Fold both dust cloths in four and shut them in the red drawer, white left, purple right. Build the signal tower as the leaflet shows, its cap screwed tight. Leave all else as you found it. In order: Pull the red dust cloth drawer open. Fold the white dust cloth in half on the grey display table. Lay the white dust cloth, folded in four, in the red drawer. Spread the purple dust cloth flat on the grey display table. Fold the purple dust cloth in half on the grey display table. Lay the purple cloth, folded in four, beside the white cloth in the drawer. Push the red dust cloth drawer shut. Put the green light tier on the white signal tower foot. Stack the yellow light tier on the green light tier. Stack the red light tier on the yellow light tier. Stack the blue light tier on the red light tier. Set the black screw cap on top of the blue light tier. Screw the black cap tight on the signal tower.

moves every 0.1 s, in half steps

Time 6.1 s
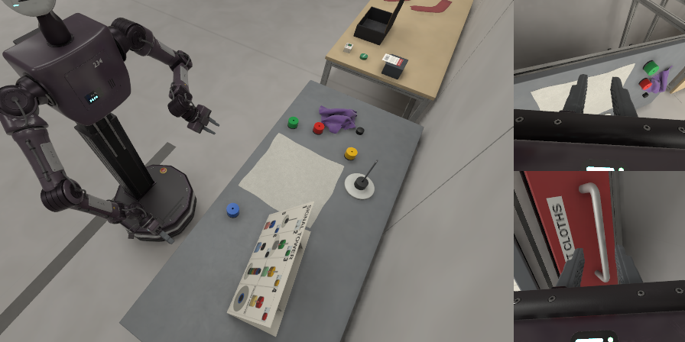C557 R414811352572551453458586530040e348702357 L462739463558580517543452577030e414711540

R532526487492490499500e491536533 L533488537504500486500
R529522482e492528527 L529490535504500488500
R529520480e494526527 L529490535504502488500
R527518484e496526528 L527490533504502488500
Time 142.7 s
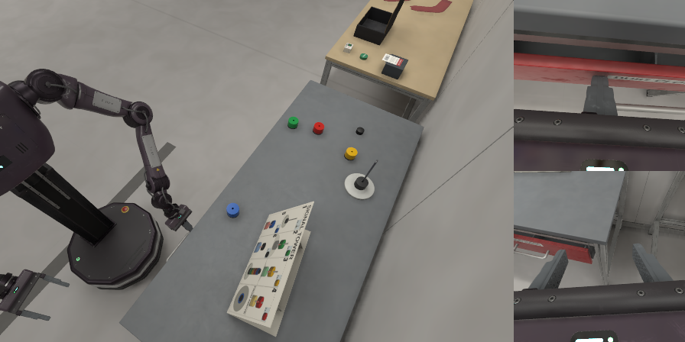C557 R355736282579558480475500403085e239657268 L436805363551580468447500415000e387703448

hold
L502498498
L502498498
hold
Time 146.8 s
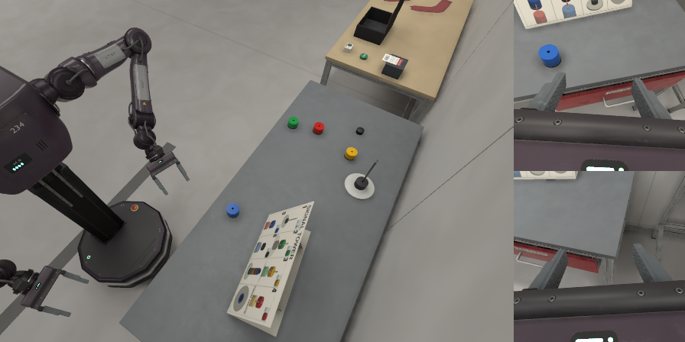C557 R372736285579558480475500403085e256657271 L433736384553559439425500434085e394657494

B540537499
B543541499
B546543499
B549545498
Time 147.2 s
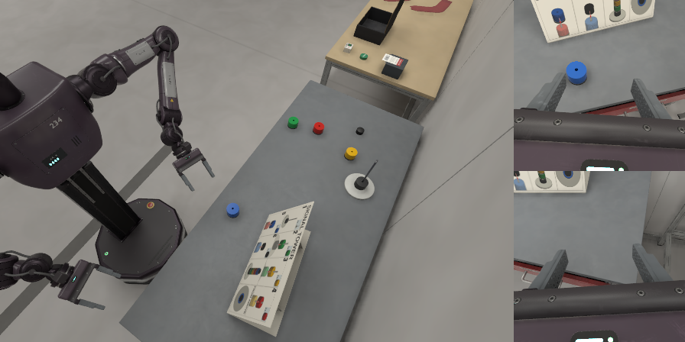C557 R397736290579558479475500403085e281657276 L459736389553558439425500434085e420657499

B550546498
B550547498
B550546499
B549546499
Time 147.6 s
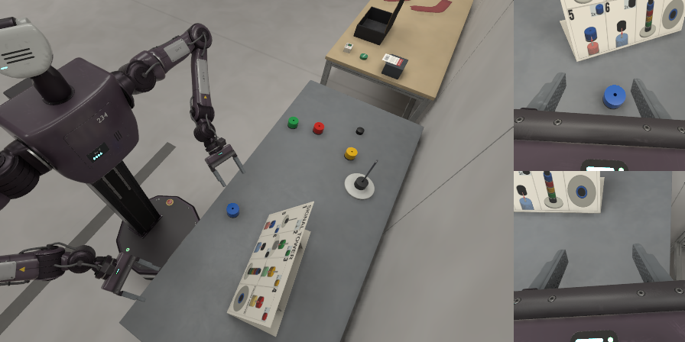C557 R427736295578558479474500403085e310657283 L489736394553558438424500435085e451657505

B548545499
B546542498
B543539498
B539536499
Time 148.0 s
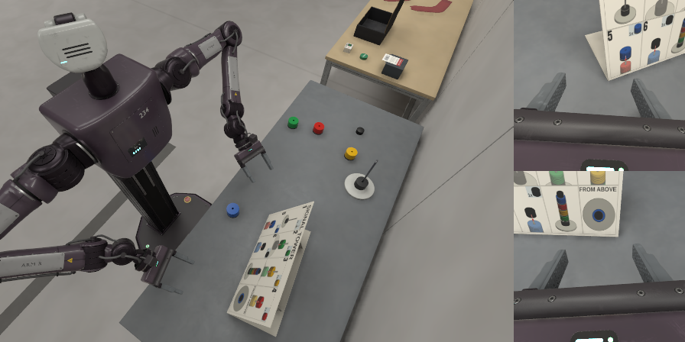C557 R454736301578559479474500404085e337657288 L517736399552559438424499435085e479657509

B535532499
B530528499
B525524499
B520518499
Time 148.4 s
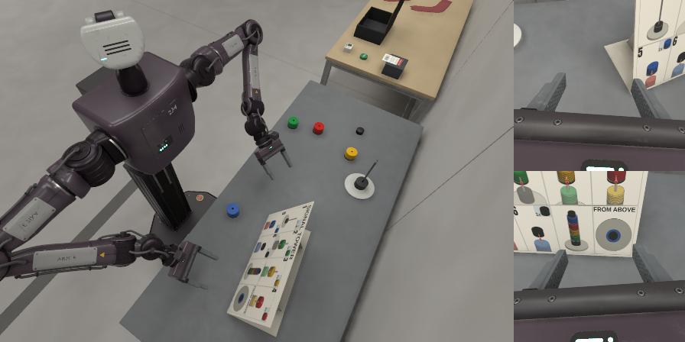C557 R472736304578559478473500404085e355657292 L535736402552559438424499435085e497657513

B514513500
B507507500
hold
hold
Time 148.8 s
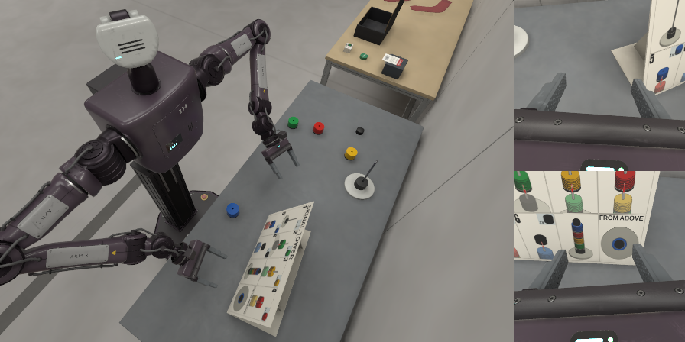C557 R478736305578559478473500404085e360657293 L540736403552559438424499436085e503657514

hold
hold
hold
hold
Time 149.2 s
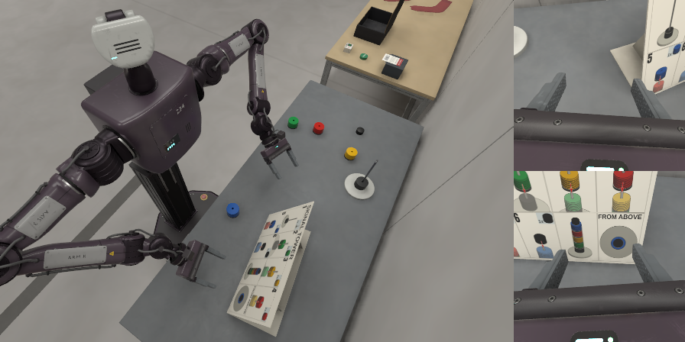C557 R477736305578558478473500404085e360657293 L540736403552558438424500435085e503657514

hold
hold
hold
hold
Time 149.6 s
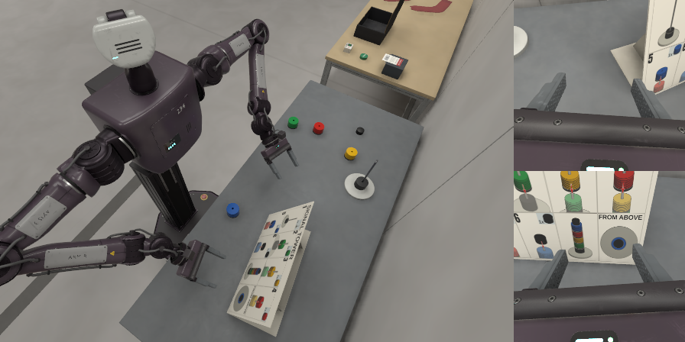C557 R477736305578558478473500404085e360657293 L540736403552558438424500435085e503657514

L503504523500494500500
L505512547500488500500
L507518574500482500500
L508524594500476500500
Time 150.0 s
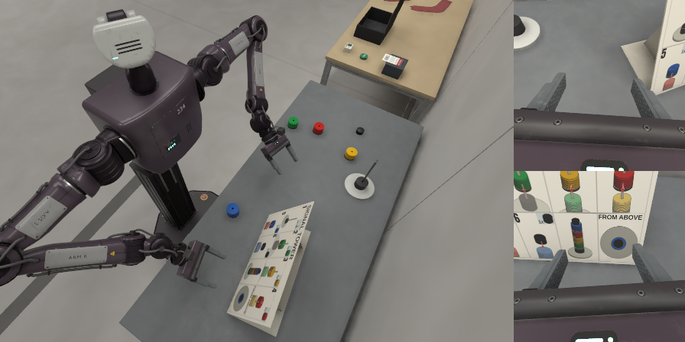C557 R477736305578558478473500404085e360657293 L541738412557559443429499429085e500653515

L511528603500474498500
L510528605500474498500
L512528605500474500500
L511528603500474500500
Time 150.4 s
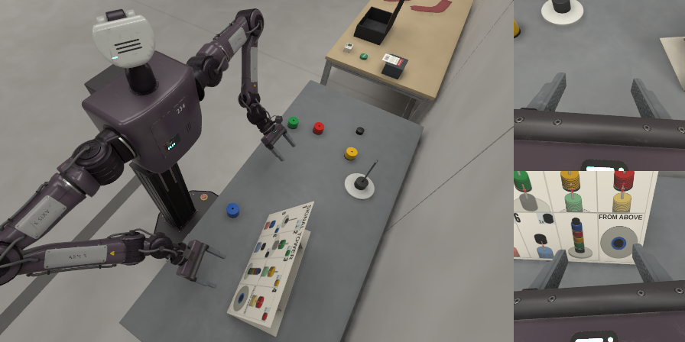C557 R477736305578558478473500404085e360657293 L543745435567559455445500417085e497647517

L510530605500472498500
L508528606500472498500
L508528604500472500500
L510528605500472500500
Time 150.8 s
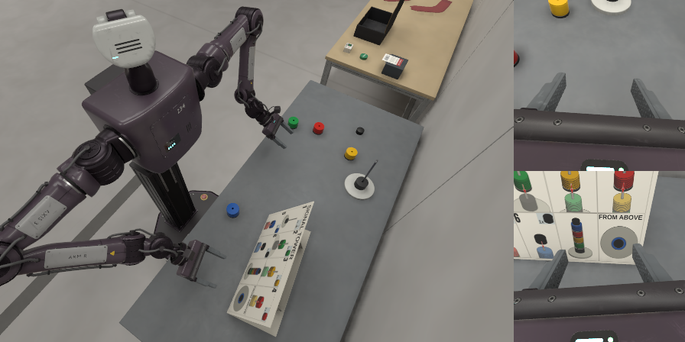C557 R477736305578558478473500404085e360657293 L546751459576558470463500407085e497646517

L508528604500474500500
L508528604500474500500
L508528606500472498500
L506526604502472498500
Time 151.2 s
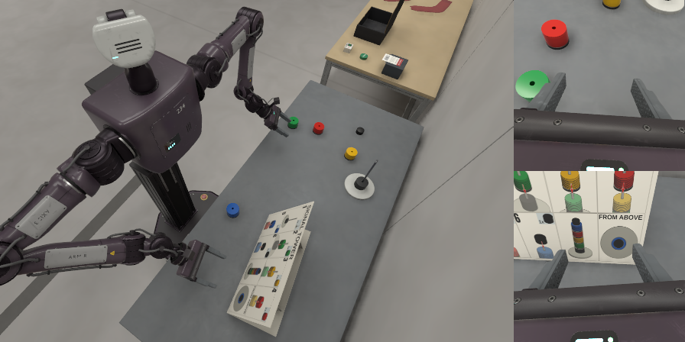C557 R477736305578558478473500404085e360657293 L548758482580558486483499401085e497647517

L507526602502474500500
L507524598500476500500
L502520577500480500500
L500514553500486500500
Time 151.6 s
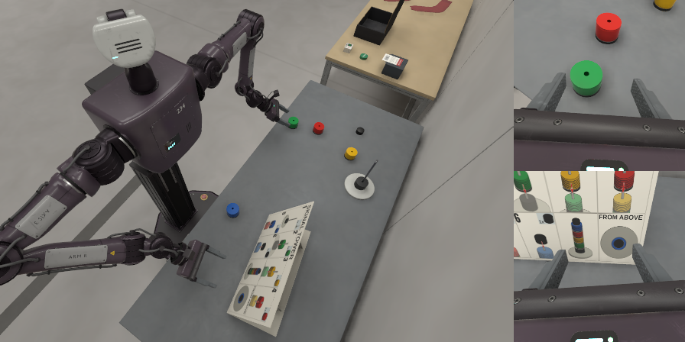C557 R477736305578558478473500404085e360657293 L549763503581558501501499400085e498649517

L500506526500492500500
hold
hold
hold
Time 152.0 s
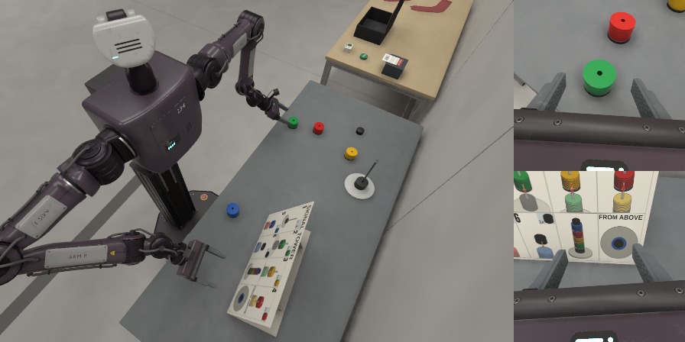C557 R477736305578558478473500404085e361657293 L549764507581558503505499400085e498650517

hold
hold
L512512500
L524526500
L532534501
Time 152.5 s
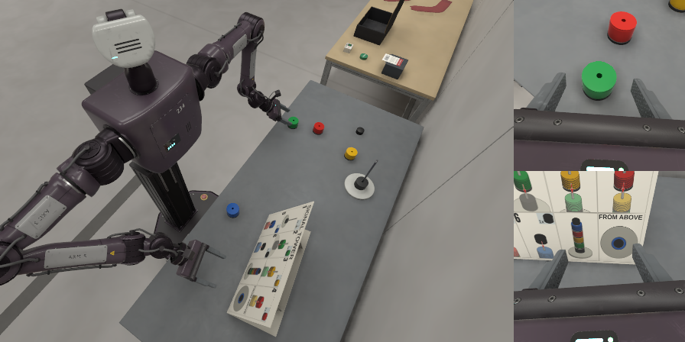C557 R477736305578558478473500404085e361657293 L552767506581558503504499400085e499653516

L534538501
L532534501
L526528500
L522522501
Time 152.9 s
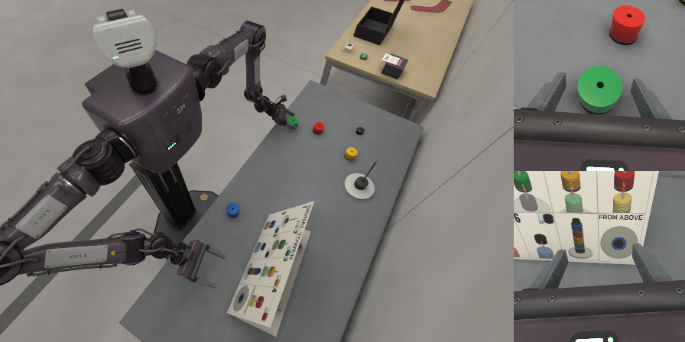C557 R477736305578558478473500404085e360657293 L560775507581558503504499400085e500660515

L518518501
L510510500
L502502500
hold
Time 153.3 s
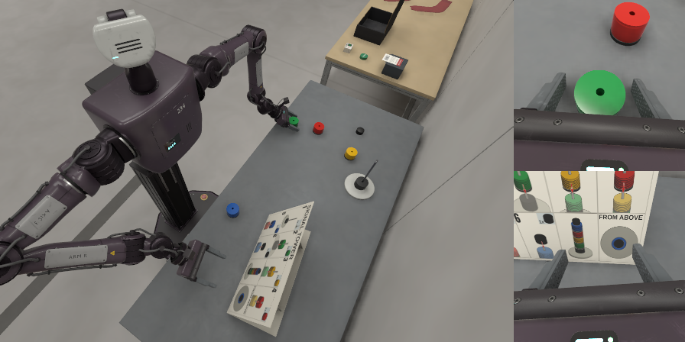C557 R477736305578558478473500404085e360657293 L563778507581558503504499400085e501663514

L496498501500500500464
hold
hold
hold
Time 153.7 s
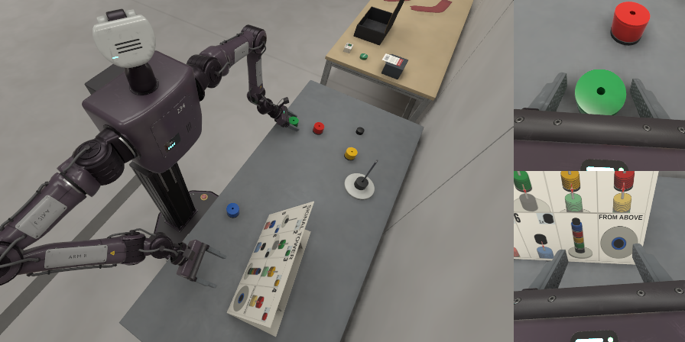C557 R477736305578558478473500404085e360657293 L563778507581558503504499400075e501662514

hold
hold
hold
hold
L498498500500500500494
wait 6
L498482500
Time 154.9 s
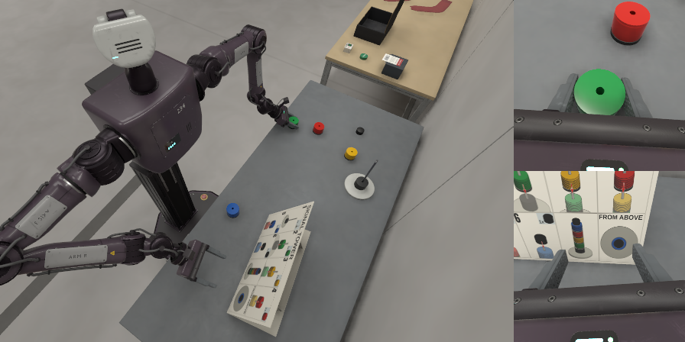C557 R477736305578558478473500404085e360657293 L563778507581558503504499400054e501662514

L498462498
L506438489
L514422474500504500500
L528426450500506500500e480442511
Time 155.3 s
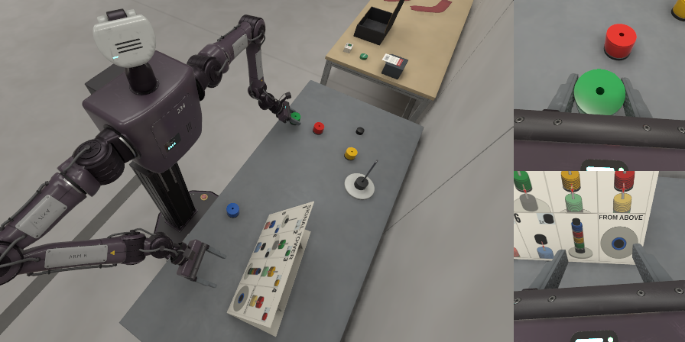C557 R477736305578558478473500404085e360657293 L565766504581558503504500400054e499651516

L539440427500508500500e480466509
L548448414500510500500
L550452413500510500500
L550454415500510500500
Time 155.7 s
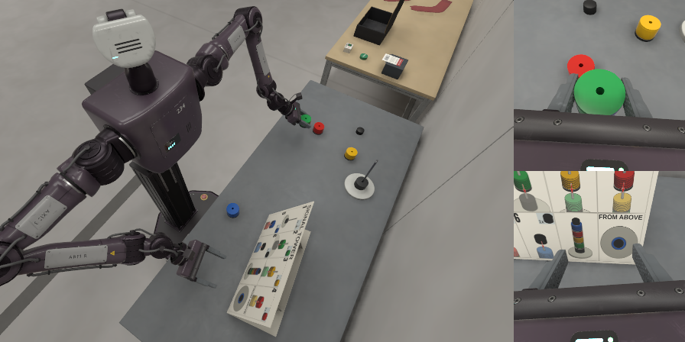C557 R477736305578558478473500404085e361657293 L575754487581558497497500400054e496646518

L548454412500510500500
L546454412500510500500
L548452412498508500500
L548452412498510500500
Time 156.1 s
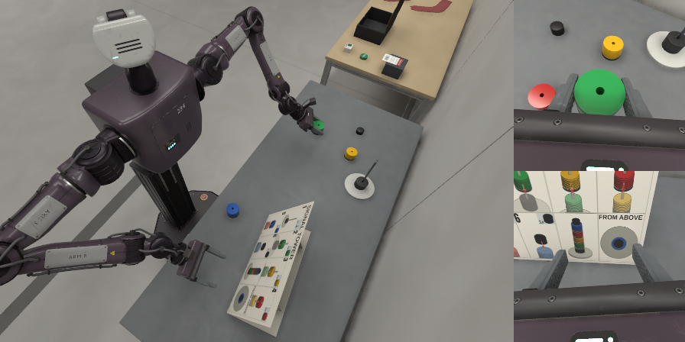C557 R477736305578558478473500404085e360657293 L587744467581558491490500401054e497648517

L548454412500510500500
L548454412500510500500
L548454412500508500500
L548454414500508500500
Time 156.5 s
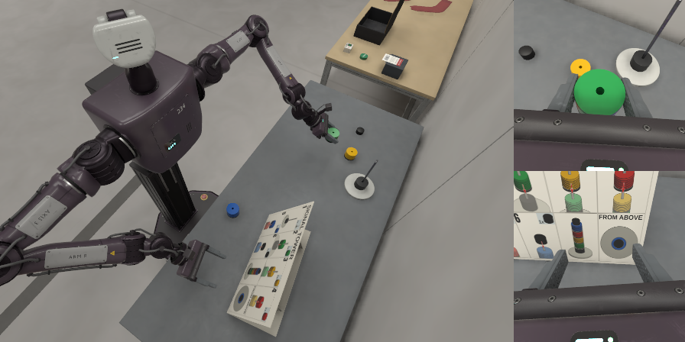C557 R477736305578558478473500404085e360657293 L598734448580558486482500402054e503655514

L548454412500510500500
L548452412500510500500
L546454414498510500500
L543456420498508500500
